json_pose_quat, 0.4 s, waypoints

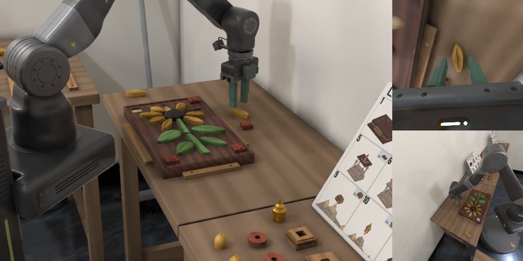R 534 -280 47, 0 0 -100, 98 -22 0, 38. Camera -822 -928 679, 78 45 -44, 50 -86 0
{"arm": {"position": [0.534, -0.280, 0.047], "rotation": [0.001, -0.781, -0.625, 0.001], "gripper": 0.038}}

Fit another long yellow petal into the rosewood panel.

{"arm": {"position": [0.534, -0.280, 0.023]}}
